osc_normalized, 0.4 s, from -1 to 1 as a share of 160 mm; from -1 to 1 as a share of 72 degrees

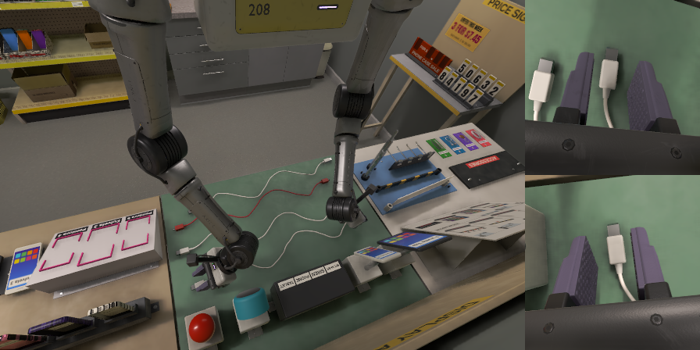R 319 -266 48, 8 -71 -70, -99 -11 0, 32. L 256 292 47, -8 70 -71, 99 11 0, 32. Base. Camera 502 -205 788, -54 24 -81, 30 95 8

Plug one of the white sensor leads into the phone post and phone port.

[0.001, -0.007, -0.138, -0.001, 0.000, -0.004, 1.00, 0.001, 0.004, -0.134, 0.000, 0.000, 0.000, 0.96, 0.000, 0.000, 0.000]
